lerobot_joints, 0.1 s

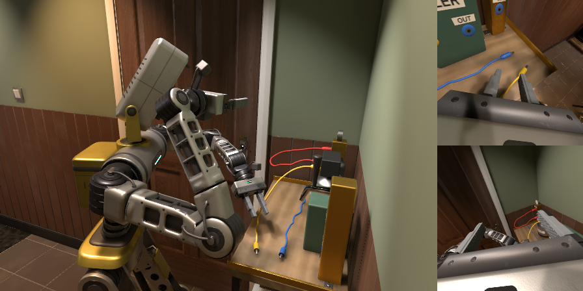R joints 81 22 -11 132 -105 88 38, 324 -46 488, 52 85 -7, 85 -52 -4, 110. L joints 71 48 -81 120 -115 40 12, 444 22 91, 38 -70 -61, -89 -45 -3, 36. Torso joints 411. Base. Camera 347 -840 621, -5 95 -32, 100 5 0
{"right_j1.pos": 80.6, "right_j2.pos": 22.2, "right_j3.pos": -11.1, "right_j4.pos": 132.1, "right_j5.pos": -105.0, "right_j6.pos": 87.6, "right_j7.pos": 37.8, "right_grip.pos": 100, "left_j1.pos": 70.7, "left_j2.pos": 48.4, "left_j3.pos": -81.2, "left_j4.pos": 120.2, "left_j5.pos": -115.2, "left_j6.pos": 39.9, "left_j7.pos": 12.0, "left_grip.pos": 33, "t1.pos": 410.9, "forward.pos": 0.0, "left.pos": 0.0, "turn_left.pos": 0.0}

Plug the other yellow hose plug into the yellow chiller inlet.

{"right_j1.pos": 80.6, "right_j2.pos": 22.2, "right_j3.pos": -11.0, "right_j4.pos": 132.1, "right_j5.pos": -105.0, "right_j6.pos": 87.6, "right_j7.pos": 37.7, "right_grip.pos": 100, "left_j1.pos": 67.8, "left_j2.pos": 44.7, "left_j3.pos": -83.4, "left_j4.pos": 118.4, "left_j5.pos": -113.7, "left_j6.pos": 36.8, "left_j7.pos": 6.5, "left_grip.pos": 33, "t1.pos": 410.9, "forward.pos": -0.1, "left.pos": 0.0, "turn_left.pos": 0.0}
